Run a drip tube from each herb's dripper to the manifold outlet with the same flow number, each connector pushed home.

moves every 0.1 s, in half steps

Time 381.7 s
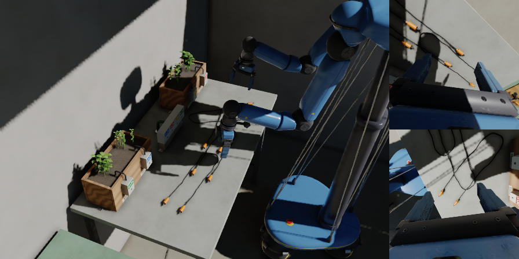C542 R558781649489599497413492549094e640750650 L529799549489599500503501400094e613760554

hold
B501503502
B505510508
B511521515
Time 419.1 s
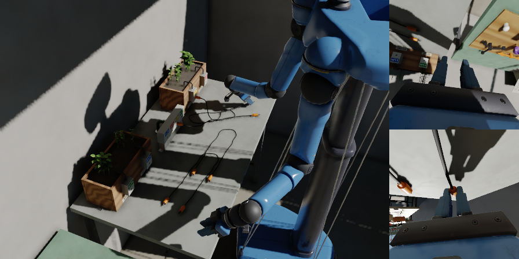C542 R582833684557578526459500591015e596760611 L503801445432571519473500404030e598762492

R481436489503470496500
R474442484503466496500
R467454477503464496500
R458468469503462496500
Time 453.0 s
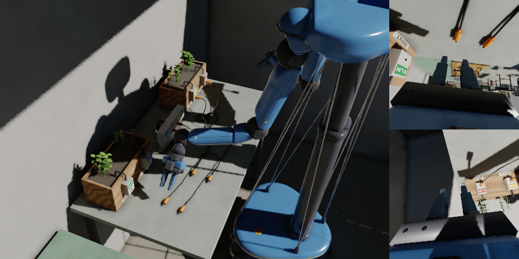C542 R595799725435570528461500408030e640762629 L466819509469578445587500450030e563760541

L502518501
L503540503
L505558503500502500500
L504568501
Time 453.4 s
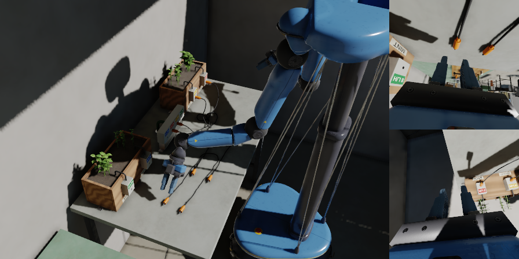C542 R595799725435570528461500408030e640762629 L467827510469578445587500450030e562760541

L499562496
L496548491
L496530491
L496514493
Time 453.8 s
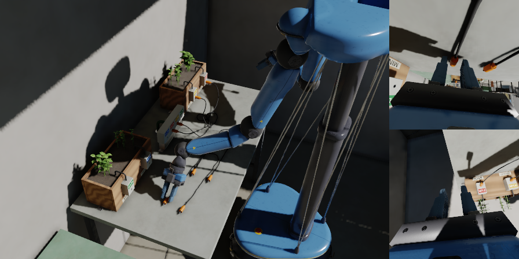C542 R595799725435570528461500408030e640762629 L466838508468578445586500450030e557758541

L499506496
hold
L500498500
hold
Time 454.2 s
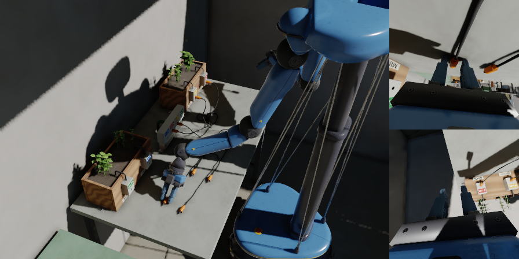C542 R595799725435570528461500408030e640762629 L466839508468578445586500450030e556758540

L500500500502500499470
hold
hold
hold
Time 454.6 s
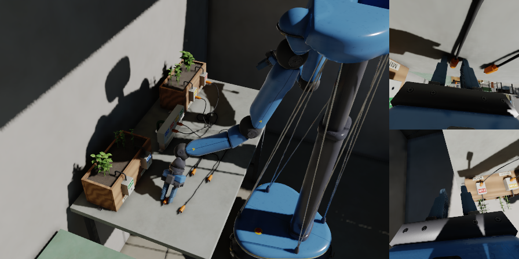C542 R595799725435570528461500408030e640762629 L466839508468578446586500450028e557758540

hold
hold
hold
hold
L501488502498502501500
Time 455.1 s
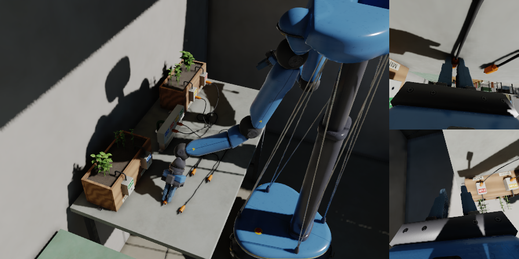C542 R595799725435570528461500408030e640762629 L466839508468578446586500450014e557758540

L501472504498504501500
L501450512498510501500
L504432522498516501500
L509428541499524502500
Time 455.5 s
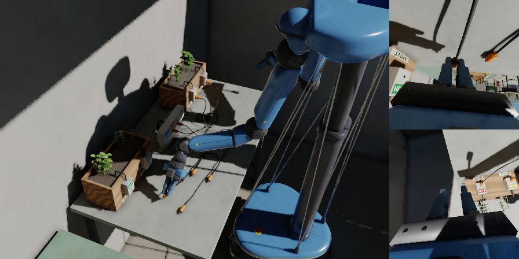C542 R595799725435570528461500408030e640762629 L466828510464577448582500443014e564760541

L516434560497530503500
L522452577497534503500
L524470591497536503500
L527484601497536503500
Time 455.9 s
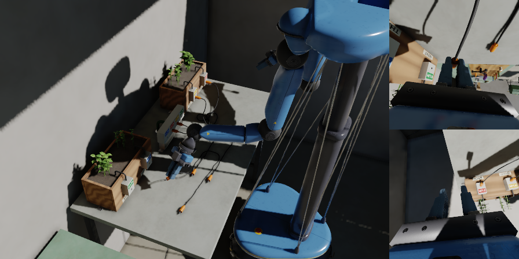C542 R595799725435570528461500408030e640762629 L471817527450575457566500425014e578762542

L527490602499534502500
L527492602501534502500
L530494604501536502500
L530494606501536502500
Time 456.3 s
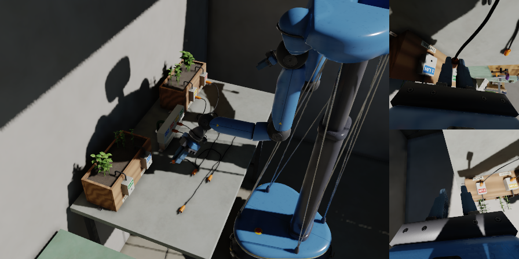C542 R595799725435570528461500408030e640762629 L477815550439574470544500410014e587762540

L530494606500536500500
L530494606502536499500
L532494605502536499500
L532494605501536498500
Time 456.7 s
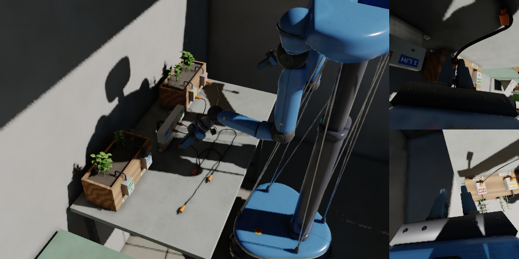C542 R595799725435570528461500408030e640762629 L484813573433574488518500402014e590762537

L532494605501534496500
L533492607501534496500
L533494607501536496500
L530496604501536496500
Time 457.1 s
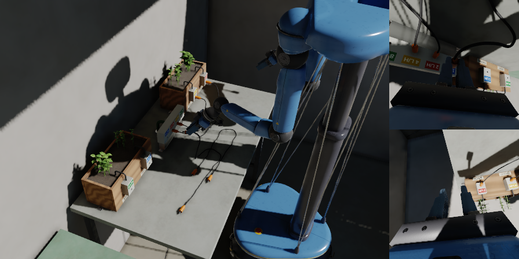C542 R595799725435570528461500408030e640762629 L491812596434575505492500400014e587762538

L527498602501536496500
L515504597501532496500
L504510586498528494500
L491514569499522496500
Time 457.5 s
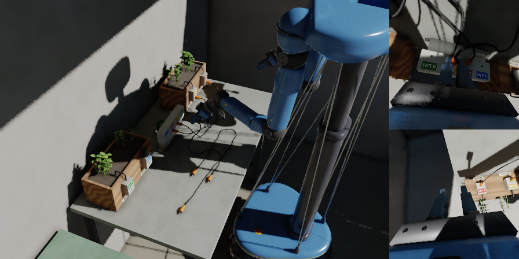C542 R595799725435570528461500408030e640762629 L495813617440578520468500405014e582762544

L484514550501514498500
L485510531
L492506517500502500500
L498502507500502500500
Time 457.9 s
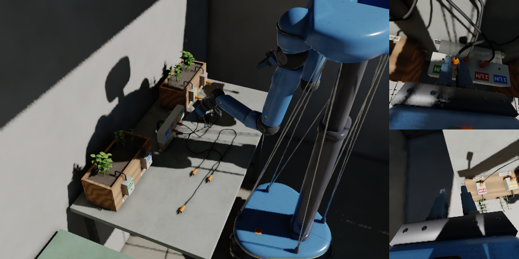C542 R595799725435570528461500408030e640762629 L492815625442578524462500408014e577762549

hold
hold
hold
L500508506
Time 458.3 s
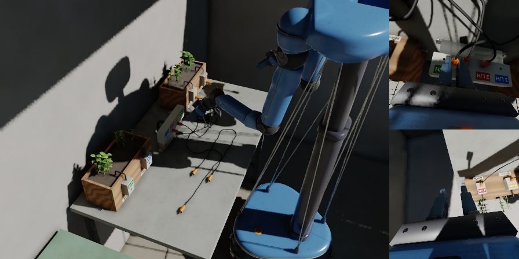C542 R595799725435570528461500408030e640762629 L492815625443578525461501408014e577761550

L498516515
L496524526
L496530532
L491524527
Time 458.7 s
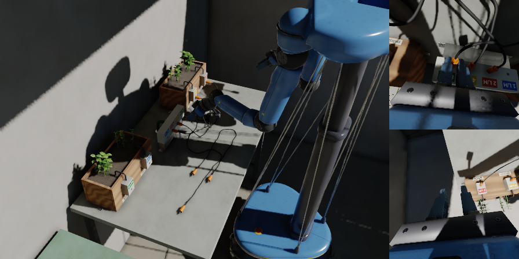C542 R595799725435570528461500408030e640762629 L491820630442578524461500408014e574761554

L487514520
L487504512
L486500508
L485498506
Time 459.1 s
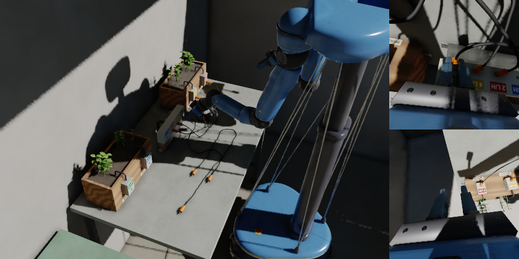C542 R595799725435570528461500408030e640762629 L488822634443578525461500408014e571760558

L483496507501500502500
L481496507
L479496508
L479496508
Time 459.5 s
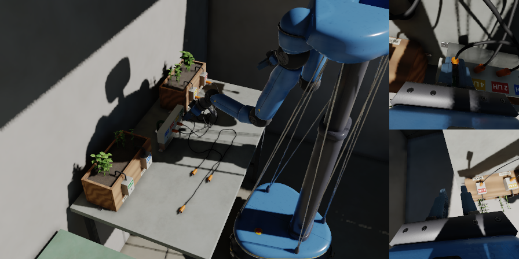C542 R596799725435570528461500408030e640762629 L487822634443579524461500408014e569759560

hold
hold
hold
L478494510502498506500
L470494512502498508500
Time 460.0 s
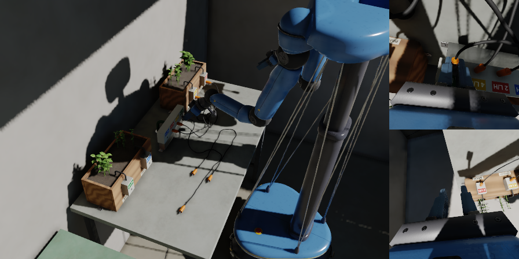C542 R596799725435570528461500408030e640762629 L487822634443579524461500408014e569759560

L463494516504500509500
L457492518
L457492518504500509500
hold
